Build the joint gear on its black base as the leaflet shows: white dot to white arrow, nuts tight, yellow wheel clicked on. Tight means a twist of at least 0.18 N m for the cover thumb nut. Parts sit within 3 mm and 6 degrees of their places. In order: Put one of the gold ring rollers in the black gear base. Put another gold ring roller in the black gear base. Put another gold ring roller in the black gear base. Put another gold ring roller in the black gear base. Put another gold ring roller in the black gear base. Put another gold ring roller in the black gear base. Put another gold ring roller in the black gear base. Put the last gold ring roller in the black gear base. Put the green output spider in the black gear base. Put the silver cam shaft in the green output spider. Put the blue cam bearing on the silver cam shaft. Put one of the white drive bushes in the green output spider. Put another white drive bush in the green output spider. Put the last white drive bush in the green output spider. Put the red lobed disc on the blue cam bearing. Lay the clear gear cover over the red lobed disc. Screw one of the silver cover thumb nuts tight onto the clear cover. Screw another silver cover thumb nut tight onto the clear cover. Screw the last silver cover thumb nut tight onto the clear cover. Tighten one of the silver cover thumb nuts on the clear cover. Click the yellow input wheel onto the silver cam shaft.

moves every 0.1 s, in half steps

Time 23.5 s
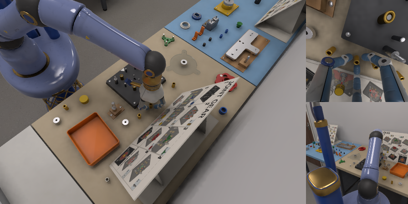C562 R505665333500600500576500564026t500479646i518511646m482510647e431577356

Rt500504500i494496500m504498500
Rt500504500m504497500
Rt500504500i496498500m504497500
Rt500501500i498499499m502499499
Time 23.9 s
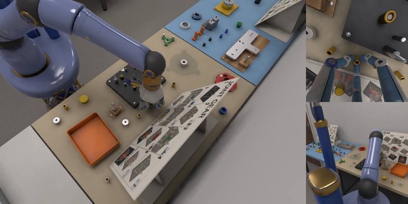C562 R505665333500600500576500564014t500485646i513507647m487507647e431577356

Rt500504498i494497497m506497497
Rt500507497i490494495m509495495
Rt500507496i490494495m509495495
hold
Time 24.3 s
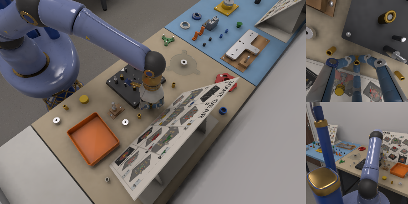C562 R505665333500600500576500564010t500487646i511506646m488506646e431577356

Ri492495495
hold
hold
R498480504500496500500
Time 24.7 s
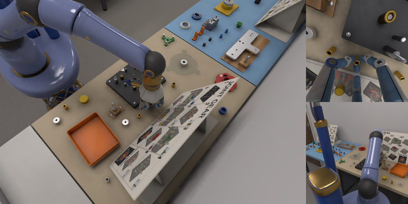C562 R505665333500600500576500564010t500487645i511506646m488506646e431577356

R497460510500490500500e491480515
R490444527500476500500
R485436545500460502500
R480434558500450502500
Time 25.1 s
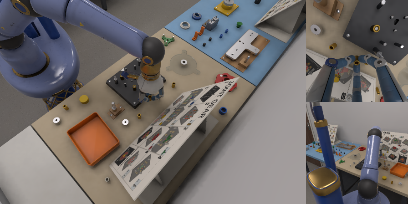C562 R504656337500600500568500574010t500487645i511506646m488506646e428571359

R477440566500446502500
R475456568500450502500
R477474566502456502500
R485502545502468502500
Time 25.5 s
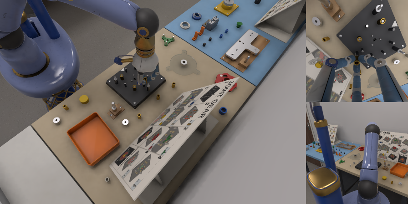C562 R498645353499600499533501595010t500487645i511506646m488506646e421562364

R492522523502480502500
R497524508
R498514502
R500506500500500500500
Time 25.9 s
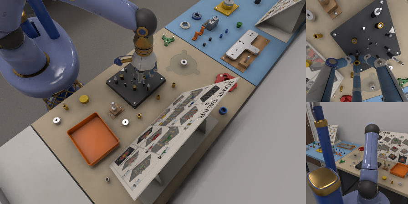C562 R497649356499600500524500597010t500487645i511506646m488506646e421562364

hold
hold
hold
R498512500500500498500
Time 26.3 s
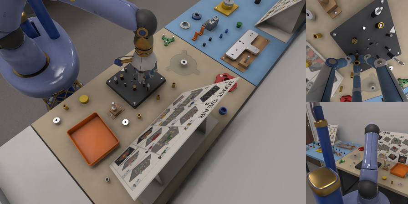C562 R498650356499600500524500597010t500487645i511506646m488506646e421563364

R498524500500500496500
R498526500
R498520500
R500520500
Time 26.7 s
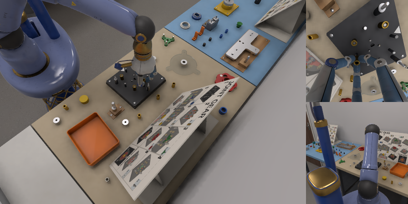C562 R497654356500600500524500597010t500487645i511506646m488506646e422563364

R500524500
R500524500
R500522500
hold
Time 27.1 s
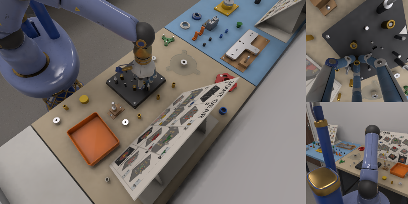C562 R497660356500600500524500597010t500487645i511506646m488506646e423564363

R500504500
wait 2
Rt500503499i496497498m504497498
Rt500499500i499500500m501500500
Ri501501500m499501500
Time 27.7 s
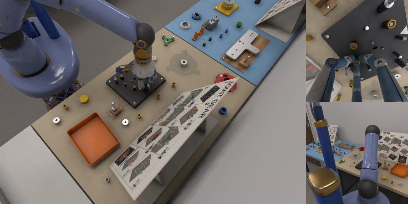C562 R497660356500600500524500597011t500486646i511506646m488506646e423565363

Rt500499500i501501500m499501500
Rt500498500i502501500m498501500
Rt500497500i502501500m498501500
Ri503501500m497501500
Rt500498500i504502500m497502500
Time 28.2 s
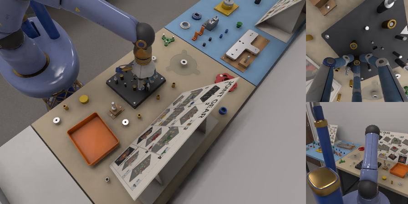C562 R497660356500600500524500597019t500482646i514508646m485508646e423565363

Rt500498500
Rt500498501
hold
Ri501501501
hold
Ri501501500
hold
R500490500
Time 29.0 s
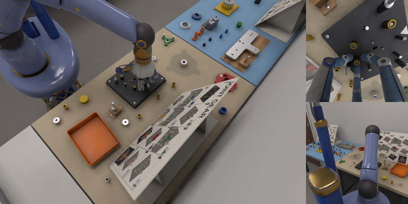C562 R497660356500600500524500597024t500480647i518510646m483509646e423565363

R500472500m499501500
R502454498500510500500
R506442496500528500500
R515444487500542502500
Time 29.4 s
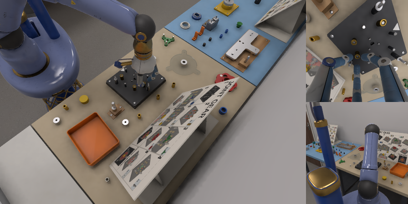C562 R498651355501600500533500594025t500480647i518510646m482510646e421562364

R529456478500550502500
R540478467500556502500
R546500465500556500500
R544518465498554500500
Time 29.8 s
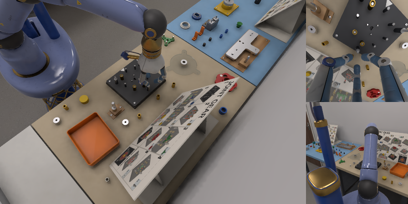C562 R504645350500600500562500578025t500480647i518510646m482510646e427568364

R540528469498550500500
R532534476500540500500
R523534482500530500500
R513526489500520498500
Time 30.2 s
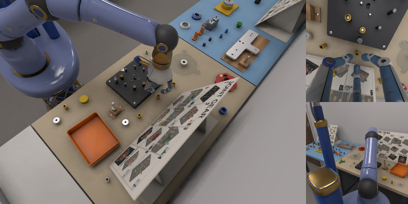C562 R512652344499600500586501551025t500480647i518510646m482510646e435579362

hold
R500502498
hold
hold
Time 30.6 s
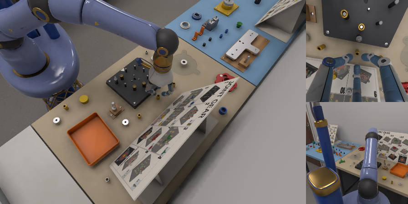C562 R513654343500600500588500548025t500480647i518510646m482510646e435579362

R500514502t500499500i501500500
R500530502
R500540502t500499500
R500540500
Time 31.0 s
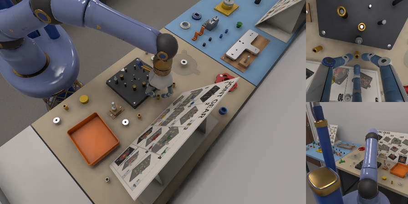C562 R513659344500600500588500548026t500479647i519510646m482510646e436581362

R500536500
R498528500
R498514500
R500504500
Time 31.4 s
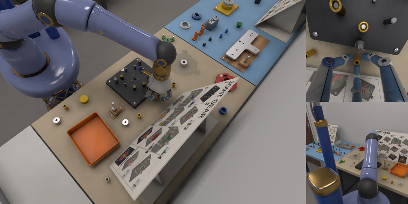C562 R513665344500600500588500548026t500479647i519510646m482510646e437582362

hold
hold
Rt500503500i498499500m502499500
Rt500505500i493496500m504498500
Rt500505500i496498500
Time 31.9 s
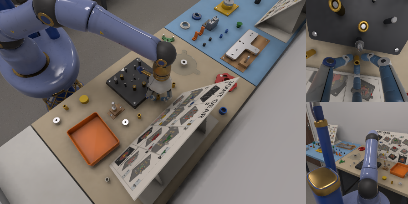C562 R513665344500600500588500548024t500480647i518510646m483510646e437582362

Rt500505500i496498500m504498500
Rt500505500i496498500m504498500
Rm504498500
Rt500503499i497499499m502499499
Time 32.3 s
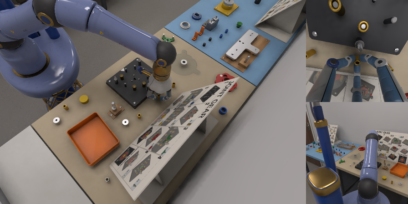C562 R513665344500600500588500548013t500487647i513507647m487508647e437582362

Rt500505497i493496496m506496496
Rt500508496i490494494m509494495
Rt500507496m509495495
hold
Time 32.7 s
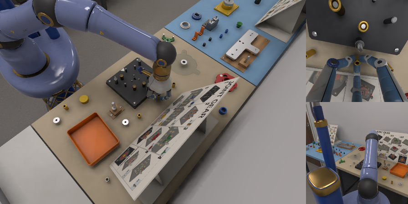C562 R513665344500600500588500548010t500488646i511507646m488507646e437582362

Ri492495495
hold
R500496500
R498478502
